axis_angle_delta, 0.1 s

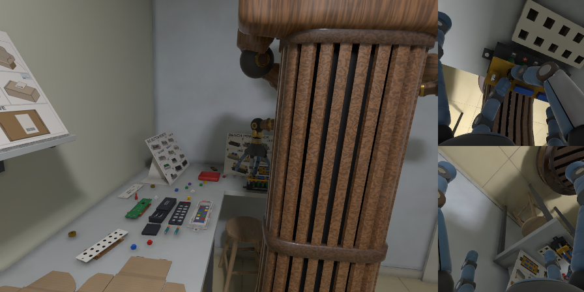R 428 -350 287, 0 0 -100, 0 100 0, 195, tips 0 -110 179, 109 0 179, 0 109 179, -109 0 179. L 485 180 94, 0 0 -100, 91 -41 0, 9, tips 0 14 178, 115 0 177, -1 -15 178, -116 0 177. Base. Camera -856 294 553, 97 7 -23, 9 -100 4

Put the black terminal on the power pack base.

right position: 0.0 0.0 0.0; ring: 0.0 0.0 0.0
left position: 0.0 0.1 1.1; gripper: 1.1; thumb: 0.0 0.1 0.0; index: 0.7 0.0 -0.4; middle: 0.0 -0.1 0.0; ring: -0.7 0.0 -0.4
base: 0.0 0.0 0.0
